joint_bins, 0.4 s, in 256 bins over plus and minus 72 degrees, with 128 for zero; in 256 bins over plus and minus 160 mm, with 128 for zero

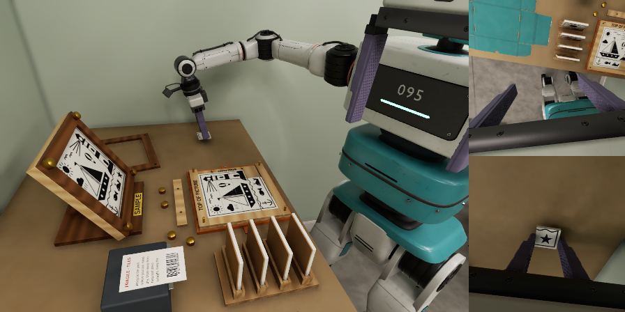R joints 80 90 -92 81 93 -92 6, 298 -599 897, -23 6 -97, -26 -97 0, 47. L joints 144 28 -104 96 138 -98 65, 358 105 1237, 0 0 -100, 0 -100 0, 128. Torso joints 388. Base. Camera 708 260 1391, -46 -71 -53, -85 52 5

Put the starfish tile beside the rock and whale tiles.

131 131 136 153 135 116 152 74 128 128 128 128 128 128 128 255 128 128 128 128
